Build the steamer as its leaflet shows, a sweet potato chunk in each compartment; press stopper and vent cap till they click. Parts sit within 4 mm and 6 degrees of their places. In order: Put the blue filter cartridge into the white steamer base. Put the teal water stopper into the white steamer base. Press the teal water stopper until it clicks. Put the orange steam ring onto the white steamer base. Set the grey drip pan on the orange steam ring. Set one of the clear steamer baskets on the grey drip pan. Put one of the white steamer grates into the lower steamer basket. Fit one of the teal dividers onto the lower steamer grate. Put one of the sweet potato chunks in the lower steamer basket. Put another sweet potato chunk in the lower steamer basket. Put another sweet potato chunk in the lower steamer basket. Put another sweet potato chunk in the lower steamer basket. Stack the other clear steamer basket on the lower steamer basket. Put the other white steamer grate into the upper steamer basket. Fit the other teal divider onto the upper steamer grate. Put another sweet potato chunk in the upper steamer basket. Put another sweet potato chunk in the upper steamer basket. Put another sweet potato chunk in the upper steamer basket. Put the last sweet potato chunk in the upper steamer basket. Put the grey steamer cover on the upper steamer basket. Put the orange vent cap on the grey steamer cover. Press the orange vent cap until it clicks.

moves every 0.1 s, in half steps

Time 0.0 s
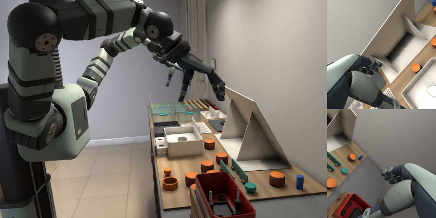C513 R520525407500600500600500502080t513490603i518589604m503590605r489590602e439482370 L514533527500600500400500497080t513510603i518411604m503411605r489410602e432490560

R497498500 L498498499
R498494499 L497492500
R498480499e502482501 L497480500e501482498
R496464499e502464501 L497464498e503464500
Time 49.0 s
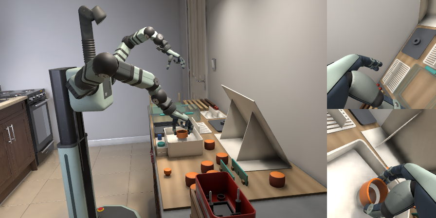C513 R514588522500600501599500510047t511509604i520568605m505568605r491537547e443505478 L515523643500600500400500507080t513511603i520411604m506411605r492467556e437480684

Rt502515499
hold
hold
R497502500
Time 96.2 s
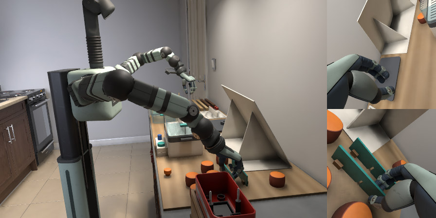C513 R550600443500600501600500510017t512524605i520555605m505555606r491534555e464518426 L532557603500600500417500556016t513475604i520446605m505447605r492466555e456507655

hold
R496498502
Rt500503500i500498500m500497500
Rt500506500i500495500m500494500
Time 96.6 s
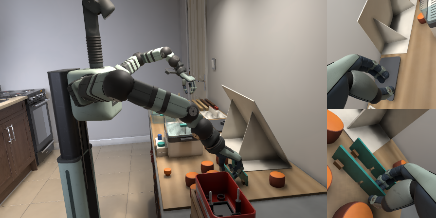C513 R549600443500600501600500510016t513525605i520554605m505554606r491534555e464518426 L531557603500600500417500556016t513475604i520446605m505447605r492466555e456507655

Rt500506500i500495500m500494499
Rt500506500i500495500m500493499
Rt500506500i500495500m500494500
Rt500506500i500495500m500495500
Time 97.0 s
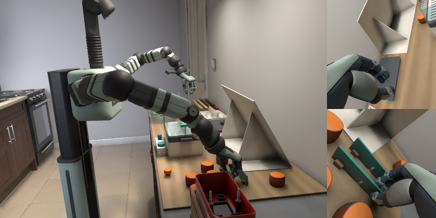C513 R549600443500600501600500510003t513532605i520548606m506546606r491534555e464518426 L531557603500600500417500556016t513475604i520446605m505447605r492466555e456507655

Rt500501500i500494500m500500499
Rt500505498i500498499m499497498
Rt501510496i499497498m499495497r500500498
hold
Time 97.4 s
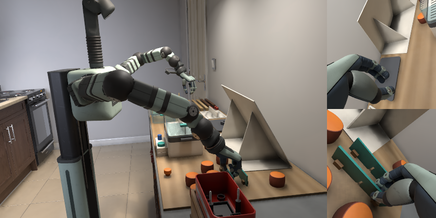C513 R549600443500600501600500510000t512533605i520546606m505546605r491534555e464518426 L532557603500600500417500556016t513475604i520446605m505447605r492466555e456507655

Rm500495499r500500497
hold
Rm500495498r500500498
Rr500500498
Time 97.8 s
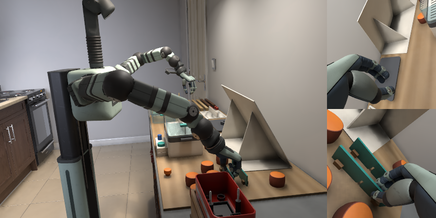C513 R549600443500600501600500510000t513533605i520546605m506546606r491534551e464518426 L531557603500600500417500556016t513475604i520446605m505447605r492466555e456507655

hold
R497494500r500501498
R494470508500496500500
R492444519500490500500
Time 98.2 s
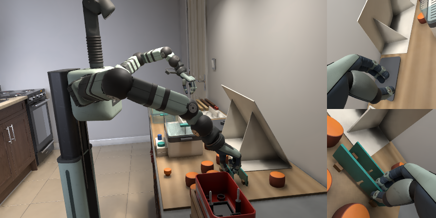C513 R549596444500600501599500512000t513533605i520546605m506545606r491535549e464517426 L532557603500600500417500556016t513475604i520446605m505447605r492466555e456507655

R486426537500478500500r500501499
R482420553500468500500
R479418561501466498500
R479418561501466498500
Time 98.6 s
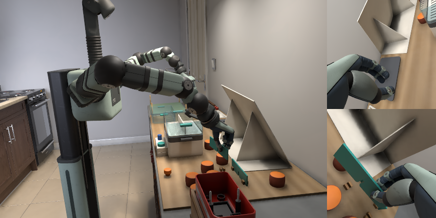C513 R545579456500600501594499535000t513533605i520546605m506545606r491536549e460508425 L531557603500600500417500556016t513475604i520446605m505447605r492466555e456507655

R479418561500464500500
R479420564500464500500
R477422563502464501500e500470514
R477426563502464501500
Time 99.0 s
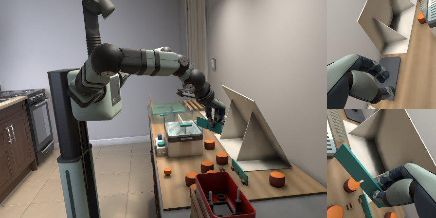C513 R540561470500600501581499559000t513533605i520546605m506545606r491536549e458500428 L531557603500600500417500556016t513475604i520446605m505447605r492466555e456507655

R477442563500464500500
R477462560500464500500
R477478560501464498500
R479490561501464498500
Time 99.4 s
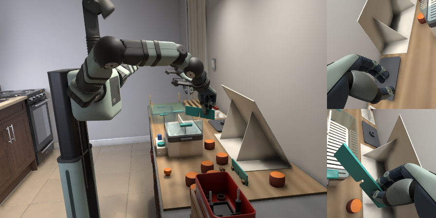C513 R535554483501600500561499579000t513533605i520546605m506545606r491536549e459495431 L531557603500600500417500556016t513475604i520446605m505447605r492466555e456507655

R477498560500466500500
R476500561502466501500
R476498561502464501500
R477498560501464498500
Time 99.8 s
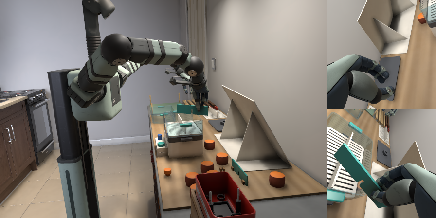C513 R530554497500600501537500593000t513533605i520546605m506545606r491536549e463493436 L532557603500600500417500556016t513475604i520446605m505447605r492466555e456507655

R477500560501466498500
R477500560500466500500
R479500561500464500500e532502535
R479502561501464498500
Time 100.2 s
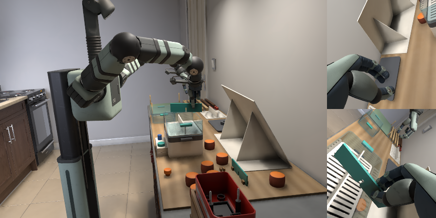C513 R525555511500600500511500599000t513533605i520546605m506545606r491536549e469492443 L531557603500600500417500556016t513475604i520446605m505447605r492466555e456507655

R477510560501464498500
R478516555501468498500
R483534537500480500500
R491544516502490501500
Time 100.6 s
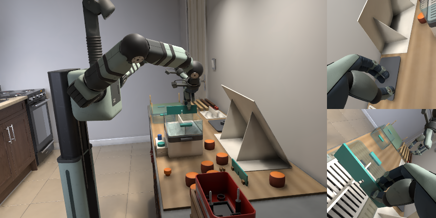C513 R522561521500600500491500600000t513533605i520546605m506545606r491536549e474493451 L531557604500600500417500556016t513475604i520446605m505447605r492466555e456507655

R494530501
R498508496
hold
Rt500508498i499496499
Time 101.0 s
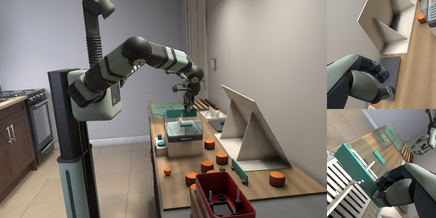C513 R522563521500600501490499599000t513533605i520546605m506545606r491536549e476495451 L531557603500600500417500556016t513475604i520446605m505447605r492466555e456507655

hold
hold
hold
R498498496
R498498496498500499500
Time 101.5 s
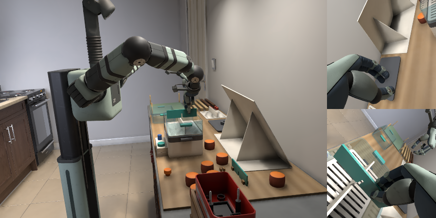C513 R522563521500600501490499599000t513533605i520546606m506545606r491536549e476495451 L532557603500600500417500556016t513475604i520446605m505447605r492466555e456508655

hold
hold
R497504498503496502500
R495508497505494503500
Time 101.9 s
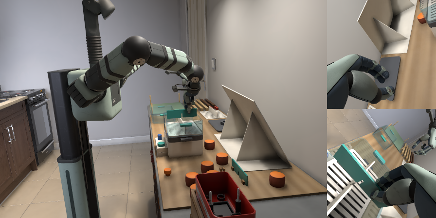C513 R522563521500600501489499599000t513533605i520546606m506545606r491536549e476495451 L531557603500600500417500556016t513475604i520446605m505447605r492466555e456508655

R495510497505494503500
R497510498503494502500
R496514499
R496518499
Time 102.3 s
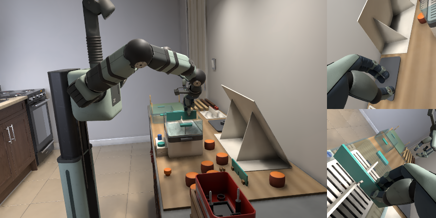C513 R521566521497600504485496599000t513533605i520546606m506545606r491536549e477497451 L532557603500600500417500556016t513475604i520446605m505447605r492466555e456508655

R497518498
R498520499
R498520499
R497520498
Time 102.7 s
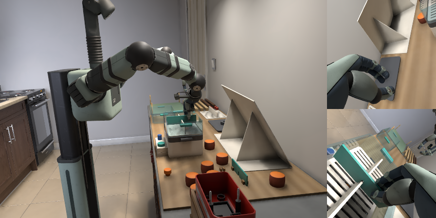C513 R521571521497600503485496599000t513533605i520546606m506545606r491536549e479499451 L531557603500600500417500556016t513475604i520446605m505447605r492466555e456508655

R497520498
R497520498
R497512498
hold
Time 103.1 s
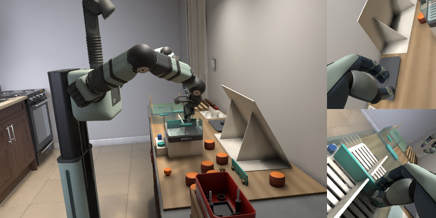C513 R521575521497600504485496599000t513533605i520546606m506545606r491536549e479501451 L532557603500600500417500556016t513475604i520446605m505447605r492466555e456508655

hold
Rt500504499i499498499m500498499
Rt501500500i501500500m500499500
Rt500499500i500501500m500501500
R498500499i500501500
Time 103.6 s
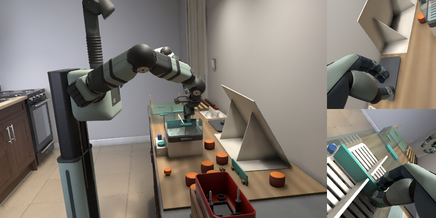C513 R521575521498600504485496599002t513532605i521547606m506546606r491536549e479501451 L532557603500600500417500556016t513475604i520446605m505447605r492466555e456508655

Rt500499500i499501500m500501500
Ri500502500m500502500
Rt500495500i500505500m500505500
Rt500493499i500506499m500506499r500499503
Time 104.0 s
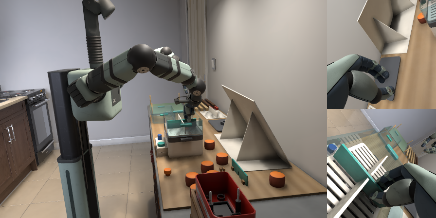C513 R521575521497600504485496599006t513530605i520550606m506549606r491536549e480501451 L532557603500600500417500556016t513475604i520446605m505447605r492466555e456508655

Rt500495499i500504499r500498505
Ri500502500r500499505
Rr500499504
hold
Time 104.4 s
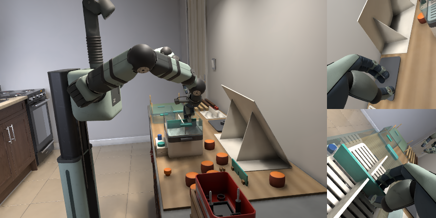C513 R521575521497600504485496599015t513525604i520554605m506553605r491534555e480501451 L532557603500600500417500556016t513475604i520446605m505447605r492466555e456508655

Ri500499500
Rm499500500
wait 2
R498472496t500496500i500504500m500504500
R502444494t500493500i500508500m500507500
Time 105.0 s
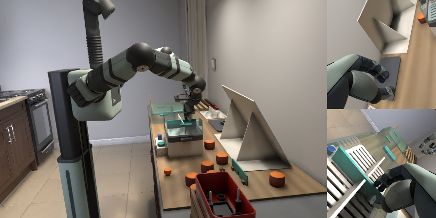C513 R522571521498600504485496599019t513523604i520555605m505555605r491533555e479500451 L532557603500600500417500556016t513475604i520446605m505447605r492466555e456508655

R513434475500506500500t500490500i500510500m500510500
R528434454500512500500t500489500i500511500m500511500
R539452435498518499500t500489500i500511500m500511500e486492485
R549474422498520499500t500489500i500510500m500510500
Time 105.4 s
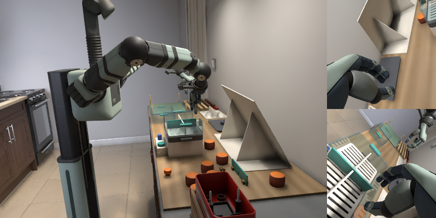C513 R529559510499600503496497600045t513511605i520569605m505569605r491533555e474495448 L531557603500600500417500556016t513475604i520446605m505447605r492466555e456507655

R553494420498522499500t500493500
R553508420497522500500
R544536431497518500500
R536562442497516498500
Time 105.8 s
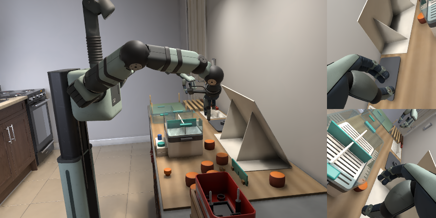C513 R541564494499600502511498599055t513505605i520573605m505573605r491533555e475498446 L531557603500600500417500556016t513475604i520446605m505447605r492466555e456508655

R532576449497514498500
R529580452498514499500
R527582455498512499500
R526578457498512499500
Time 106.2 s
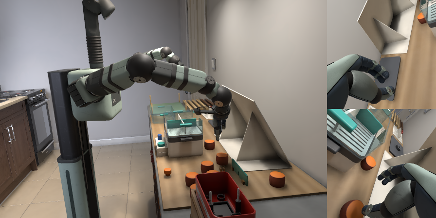C513 R548582484500600501521499598055t513505605i520573605m505573605r491533555e479508445 L532557603500600500417500556016t513475604i520446605m505447605r492466555e456508655

R520564465498510499500
R513546475498506499500
R505524486498504499500
hold
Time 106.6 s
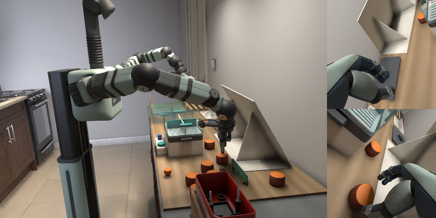C513 R551591479500600500525500597055t513505605i520573605m505573605r491533555e482515446 L532557603500600500417500556016t513475604i520446605m505447605r492466555e456508655

hold
hold
hold
hold
R497518498
